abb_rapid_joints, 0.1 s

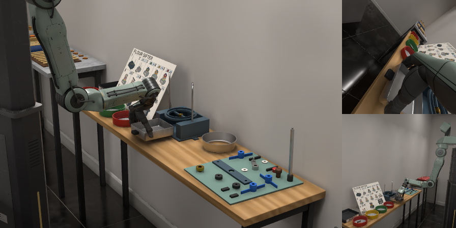R joints 20 6 86 37 -82 -95, 547 -39 48, 18 -8 -98, 36 93 0, 115, tips 20 -19 144, 28 132 146, 6 128 148, -16 127 145. Torso joints 766. Base. Camera -1207 -1512 966, 75 56 -35, 60 -80 0
MoveAbsJ [19.7,6.2,86.3,36.9,-82.2,-94.5], vmax, fine, tool0;
g_MoveTo 115.2;
Set_thumb [19.7,-18.6,144.1];
Set_index [27.6,131.9,145.7];
Set_middle [5.5,127.9,148.1];
Set_ring [-15.9,127.4,145.0];
Set_torso [765.9];
Set_base [0.0,0.0,0.0];

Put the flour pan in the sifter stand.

MoveAbsJ [19.7,7.5,84.7,36.8,-81.9,-94.7], vmax, fine, tool0;
g_MoveTo 114.5;
Set_thumb [15.6,-6.4,146.1];
Set_index [27.4,111.3,151.6];
Set_middle [6.1,120.0,149.5];
Set_ring [-15.9,119.7,146.8];
